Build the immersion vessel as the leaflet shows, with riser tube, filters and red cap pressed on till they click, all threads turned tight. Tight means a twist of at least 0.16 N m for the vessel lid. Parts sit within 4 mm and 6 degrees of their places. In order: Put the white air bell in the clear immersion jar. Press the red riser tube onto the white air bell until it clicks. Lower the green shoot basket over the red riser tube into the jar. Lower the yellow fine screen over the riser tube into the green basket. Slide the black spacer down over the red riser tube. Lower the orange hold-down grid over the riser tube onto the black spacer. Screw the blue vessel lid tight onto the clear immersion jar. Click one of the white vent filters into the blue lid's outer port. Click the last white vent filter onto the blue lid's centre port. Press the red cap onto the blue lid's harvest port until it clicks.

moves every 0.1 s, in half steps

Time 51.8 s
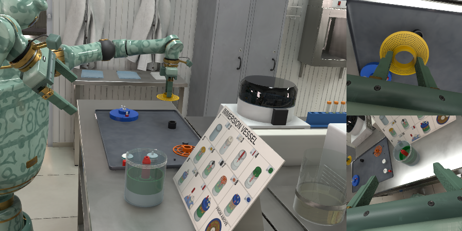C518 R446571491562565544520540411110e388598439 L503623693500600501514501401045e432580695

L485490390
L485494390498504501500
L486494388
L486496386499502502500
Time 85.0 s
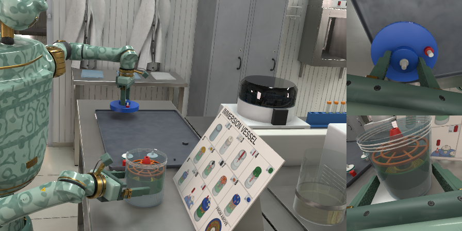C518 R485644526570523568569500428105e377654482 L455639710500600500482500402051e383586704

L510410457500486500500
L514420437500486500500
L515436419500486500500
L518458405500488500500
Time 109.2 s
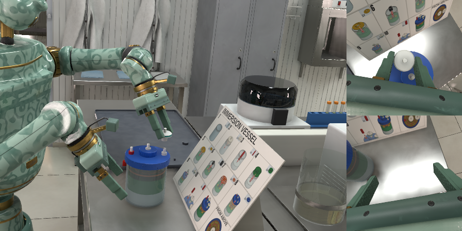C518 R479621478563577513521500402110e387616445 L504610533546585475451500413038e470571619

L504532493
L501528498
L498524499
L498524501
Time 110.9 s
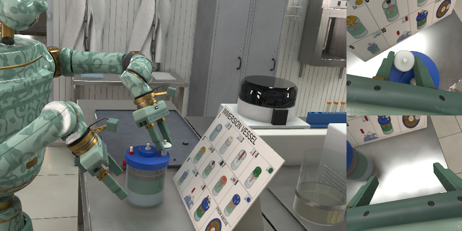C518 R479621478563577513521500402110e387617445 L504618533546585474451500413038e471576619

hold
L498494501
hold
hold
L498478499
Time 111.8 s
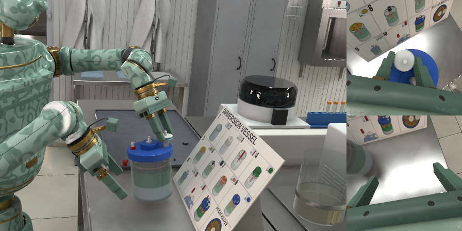C518 R479621478563577513521500402110e387616445 L504610533546585475451501413038e470571618

L498484501
hold
hold
L491504504
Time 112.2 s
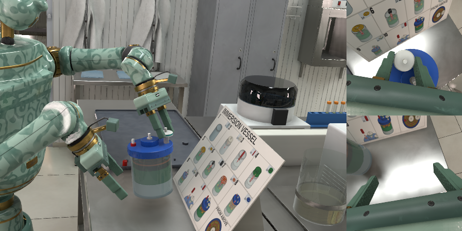C518 R479621478563577513521500402110e387616445 L504608533546585475451500413038e470570618

L486514506
L483518508
L483518508
L486516506
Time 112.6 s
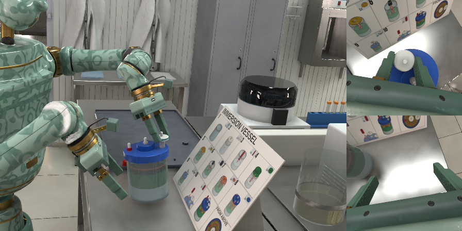C518 R479621478563577513521500402110e387616445 L501613534546585475451500413038e471572620

L491516504
L498512499
L505510497
L507510496
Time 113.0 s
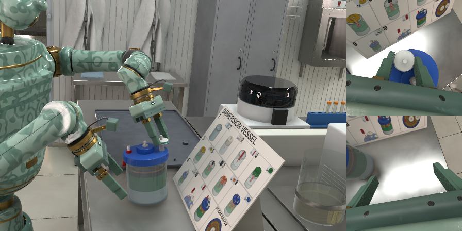C518 R479621478563577513521500402110e387616445 L502615534546585474451500413038e471574620

L507512496
L507514496
L505516495
hold
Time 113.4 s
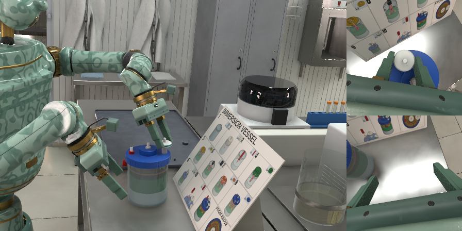C518 R479621478563577513521500402110e387616445 L504617533546585474451500413038e471575619

hold
hold
L498502501500500500500
L499504502500500500520
L499502502
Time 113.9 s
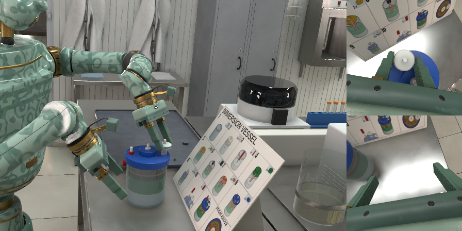C518 R479621478563577513521500402110e387616445 L504618533546585474452500413055e471576619

L498496501
L498472499
L499450502
L500436506
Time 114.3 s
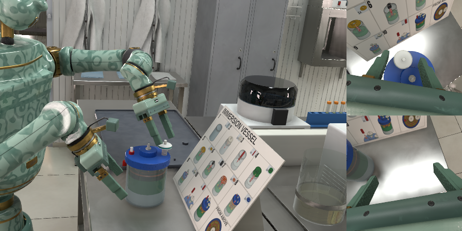C518 R479621478563577513521500402110e387616445 L504611533546585474451500413058e471573619

L498434516500502500500
L494454538500506500500
L489476561500508500500
L487498582500510500500
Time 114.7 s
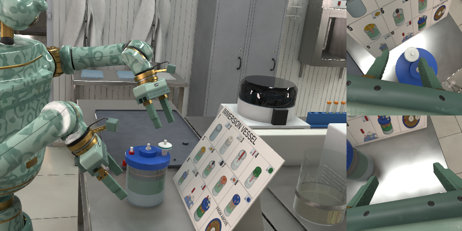C518 R479621478563577513521500402110e387616445 L502602543545585472448500415058e470568627

L486510594500514500500
L484516599502514501500
L484518601502514501500
L484518601501514502500
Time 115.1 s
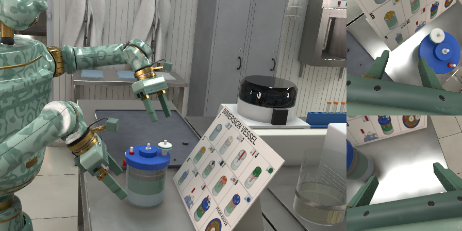C518 R479621478563577513521500402110e387616445 L499606564543585468439501421058e468571649

L484518599499514502500
L484520599499514502500
L483524597502516501500
L484536587502516501500
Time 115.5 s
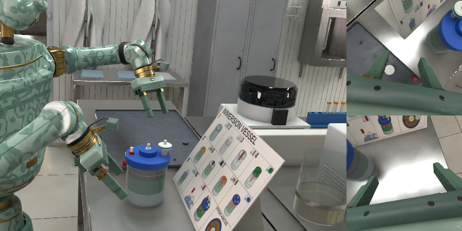C518 R479621478563577513521500402110e387616445 L496610585539585463430501428058e458577671

L487552575499516502500
L491568556499516502500
L492578537500516500500
L493584519500514500500
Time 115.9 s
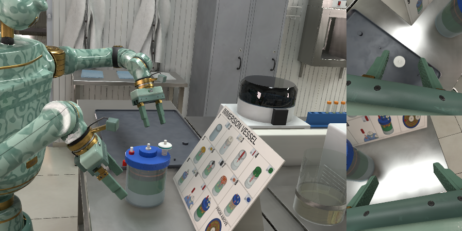C518 R479621478563577513521500402110e387616445 L494625595534585459423500437058e448584683

L495584509500512500500
L498574501502510501500
L498560499500508500500
L498534499500504500500
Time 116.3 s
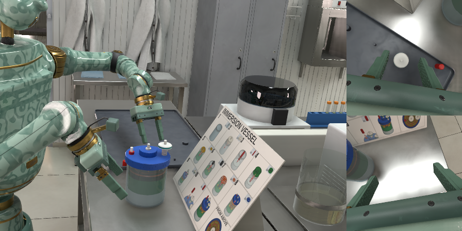C518 R479621478563577513521500402110e387616445 L494640596531585457418500442058e446589684

L498512501
hold
hold
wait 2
L502518499
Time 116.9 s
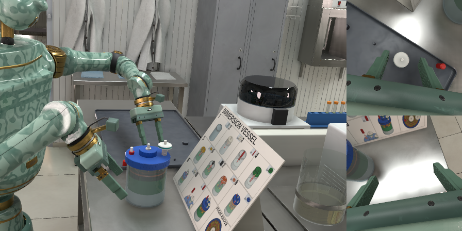C518 R479621478563577513521500402110e387616445 L494641596531585457419500442058e446590684

L502534499
L502540499
L502532501
L500530500
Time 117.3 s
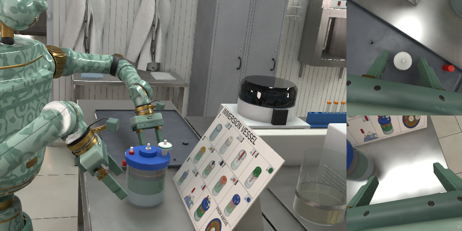C518 R479621478563577513521500402110e387616445 L495649595531585457419500442058e446593683

L498526499
L498526499
L498524501
L499514502
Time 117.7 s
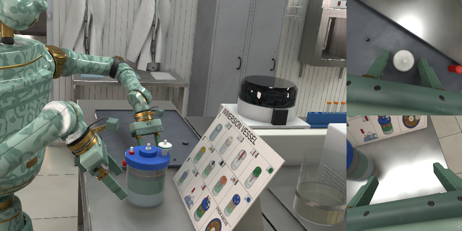C518 R479621478563577513521500402110e387616445 L495655595531585457419500442058e446595683

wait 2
L498500499
L498500499500502500460
L498500499500502500460
L500498500500500500460
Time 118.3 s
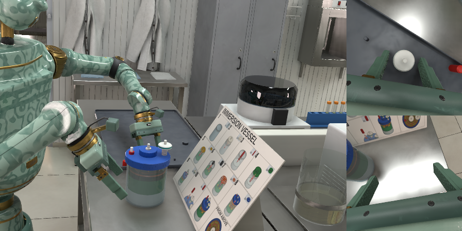C518 R479621478563577513521500402110e387616445 L495655595531585457418500443058e446595683

hold
hold
L500498500500500500462
L500496500
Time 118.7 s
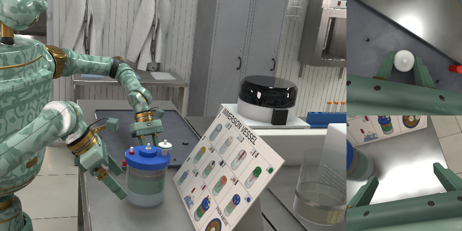C518 R479621478563577513521500402110e387616445 L495655595531585457418500442038e447595683

L499480502
L498460501
L499438498500496500500e501474504
L501422496500492500500e504470501
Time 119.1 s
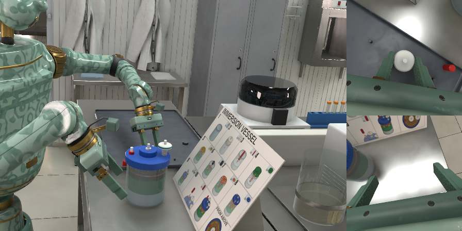C518 R479621478563577513521500402110e387616445 L495647595531585457419500441038e446592683

L503410490500488500500e509466496
L501406484500488500500
L499404473500486500500
L498408462500486500500
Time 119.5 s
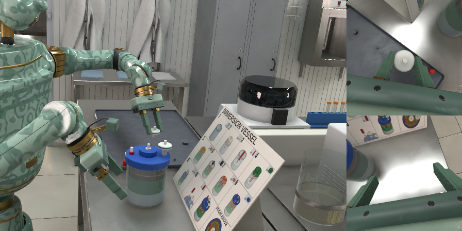C518 R479621478563577513521500402110e387616445 L495627592535585460425500434038e450585681

L500416450500486500500
L498424439500486500500
L498436427500484500500
L496446418501484498500
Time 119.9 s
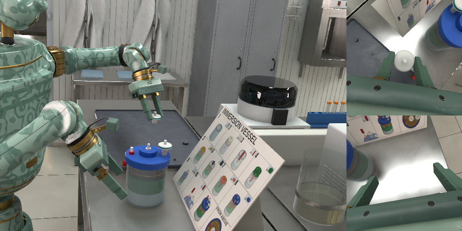C518 R479621478563577513521500402110e387616445 L494611579538585464432500427038e459578668

L496458412501486498500
L497470408501486498500
L497482408500488500500
L495488409498490499500
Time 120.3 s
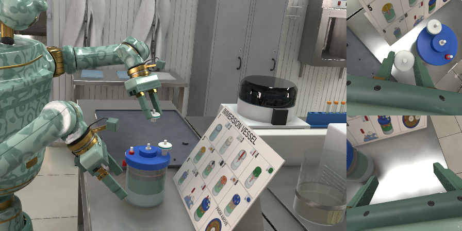C518 R479621478563577513521500402110e387616445 L494604560542585469440500420038e468571648

L493494421498492499500
L497496439499492498500
L497498466
L499498489
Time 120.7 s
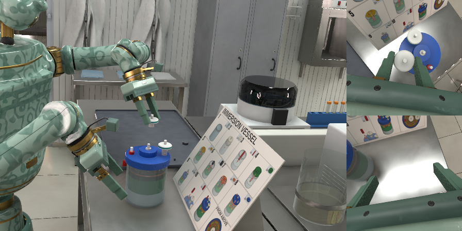C518 R479621478563577513521500402110e387616445 L493604546544585471445500417038e470569634

hold
hold
L499500475
L498500448
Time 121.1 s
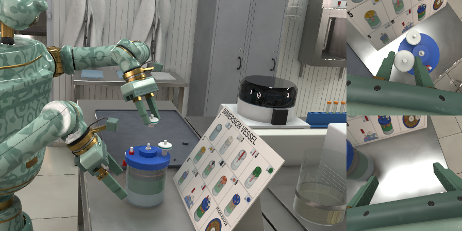C518 R479621479563577513521500402110e387616445 L493603545544585470444500417038e470569632

L496502432
L496504434
L496518455
L498532479
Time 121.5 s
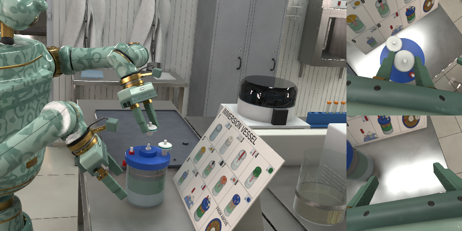C518 R479621478563577513521500402110e387616445 L493605532544585471444500417038e470569619

L500534494
L498528499
L498524501
L499522502
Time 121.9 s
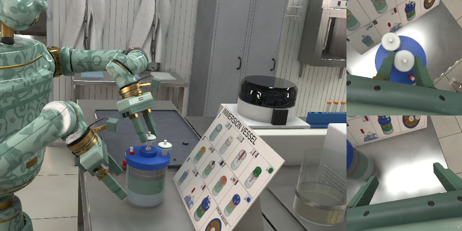C518 R479621478563577513521500402110e387616445 L493612531544585471445500417038e471573619

L498524501
L498524501
L498528501
L498536501
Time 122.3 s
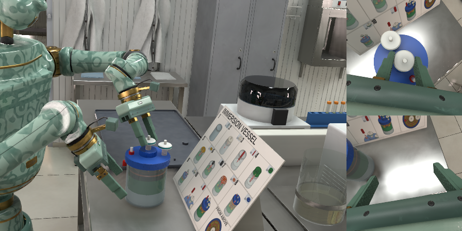C518 R479621478563577513521500402110e387616445 L493615531546584470444500417038e471575619

L498536499
hold
hold
L498526501
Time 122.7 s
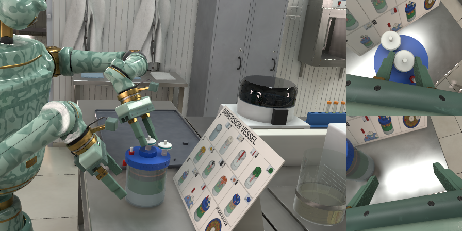C518 R479621479563577513521500402110e387617445 L493615531547583469444500417038e471576620

L498516501
L498506499
L498496499
L498494499
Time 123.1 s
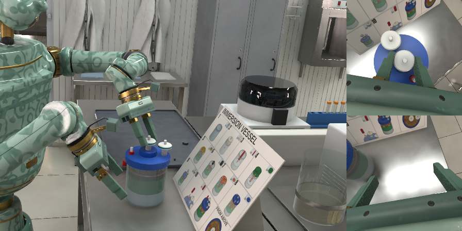C518 R479621478563577513521500402110e387617445 L493615531545584470444500417038e471575619

hold
hold
hold
L498494501500500500514
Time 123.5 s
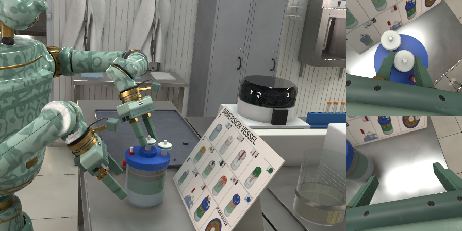C518 R479621478563577513521500402110e387616445 L493615531544585471444500417038e471575619

hold
L498496501
hold
L499488502
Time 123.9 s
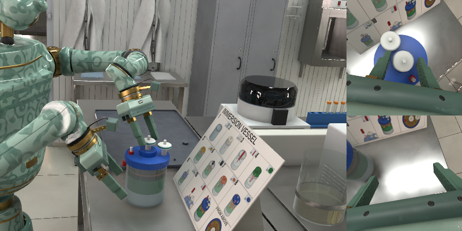C518 R479621478563577513521500402110e387616445 L493614531544585471444500417052e471574619

L499460502
L498440506500502500500
L495434511500504500500
L487450530500508500500
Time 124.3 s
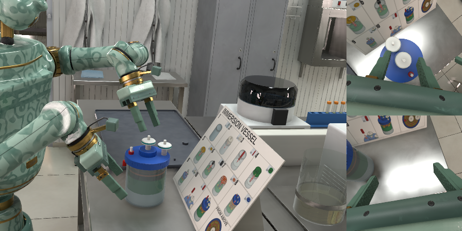C518 R479621478563577513521500402110e387616445 L492602533543585470443500418052e470568620

L477476552500514500500
L469500572500518500500
L463516587501522502500
L461524595501524502500
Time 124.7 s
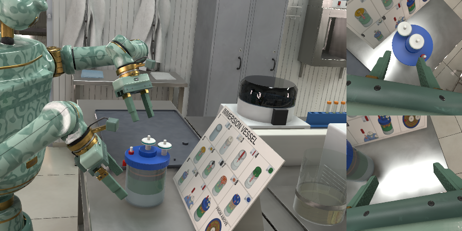C518 R479621478563577513521500402110e387616445 L485602548539585464432500427052e470569636

L458528598501526502500
L459530594501526502500
L459536592501528502500
L462548583501528502500
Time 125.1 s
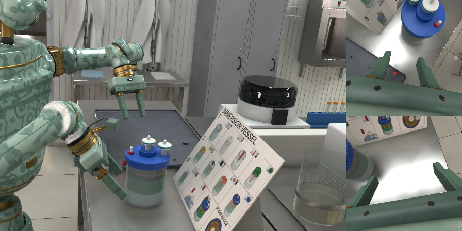C518 R479621478563577513521500402110e387616445 L477609568531585457419500441052e464576659

L468562570502528501500
L475576551502528501500
L481584532501526502500
L487586517501524502500
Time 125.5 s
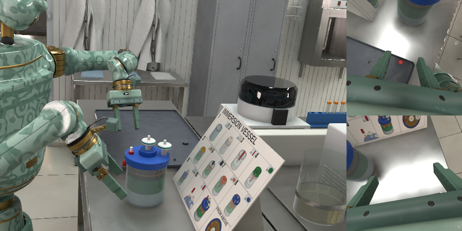C518 R479621478563577513521500402110e387616445 L473625578522586453409500459052e456585674

L492588506501522502500
L496582501500520500500
L496572501500518500500
L496552501500512500500e496516501
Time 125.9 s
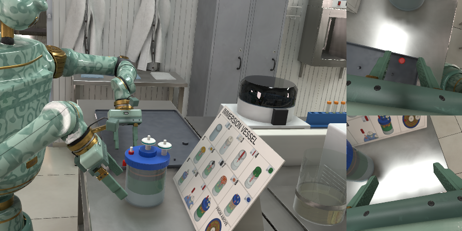C518 R479621478563577513521500402110e387616445 L472642578514586451404500472052e453593676

L498524501500506500500e500500500
Le500498500
L500498500
hold
hold
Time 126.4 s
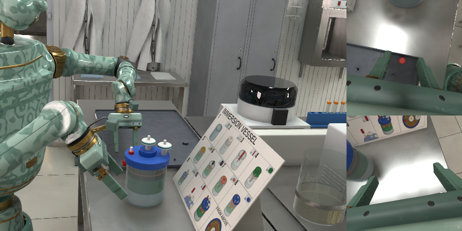C518 R479621478563577513521500402110e387616445 L472644578514586450404500473052e453593676

L498520499500500500488
L498538499
L498544501
L499536502
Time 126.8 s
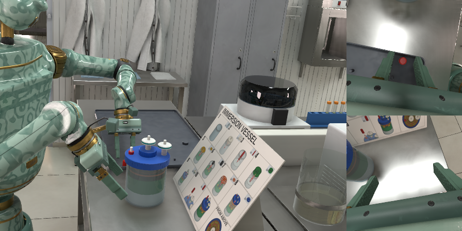C518 R479621478563577513521500402110e387616445 L472650578514586451404500473040e453596676

L500530500
L498526499
L498516499
hold
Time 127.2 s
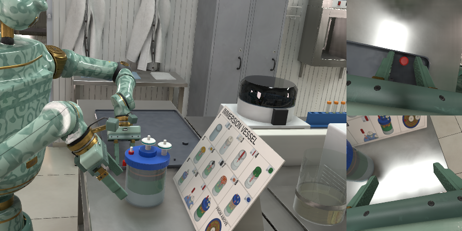C518 R479621478563577513521500402110e387616445 L472656578514586451404500473040e452599676

hold
hold
L499498502500500500460
hold
